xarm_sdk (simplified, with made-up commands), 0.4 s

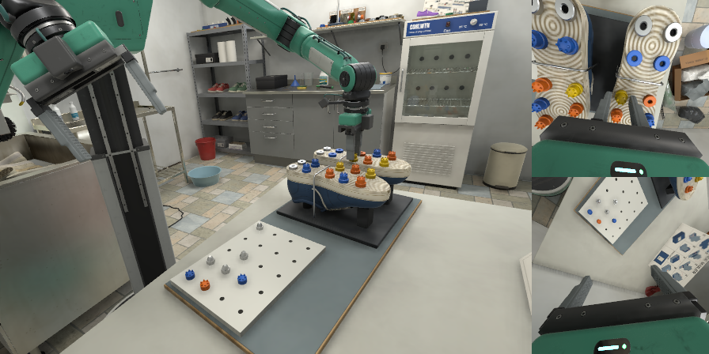R 517 12 366, 31 36 -88, 14 90 42, 110. L 373 591 170, 0 0 -100, -36 93 0, 32. Base. Camera 952 9 439, -83 42 -38, 48 88 -7
right.set_servo_cartesian([517.1, 12.2, 365.6, 154.6, 12.9, 164.8])
right.set_gripper_position(850)
left.set_servo_cartesian([372.9, 590.7, 170.3, 179.9, -0.1, -158.8])
left.set_gripper_position(250)
base.move(0.0, 0.0, 0.0)

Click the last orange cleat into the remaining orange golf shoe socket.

right.set_servo_cartesian([517.1, 12.9, 365.3, 154.7, 12.9, 164.8])
left.set_servo_cartesian([373.6, 587.0, 187.2, 180.0, -0.1, -158.7])
base.move(-0.1, -0.1, 0.0)
